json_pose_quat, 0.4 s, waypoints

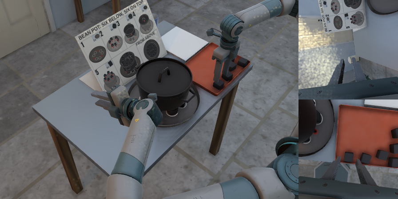R 518 -205 76, 0 0 -100, -4 -100 0, 55. L 703 331 228, 91 0 -41, -41 0 -91, 28. Base. Camera 72 769 1040, 45 -50 -74, -75 -67 0
{"right": {"position": [0.518, -0.205, 0.076], "rotation": [0.000, 1.000, -0.022, 0.000], "gripper": 0.055}, "left": {"position": [0.703, 0.331, 0.228], "rotation": [0.385, -0.592, 0.594, -0.386], "gripper": 0.028}, "base": [0.000, 0.000, 0.000]}

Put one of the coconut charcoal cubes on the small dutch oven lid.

{"right": {"position": [0.519, -0.208, 0.026], "rotation": [0.000, 1.000, -0.018, 0.000]}, "left": {"rotation": [0.385, -0.592, 0.594, -0.385]}}
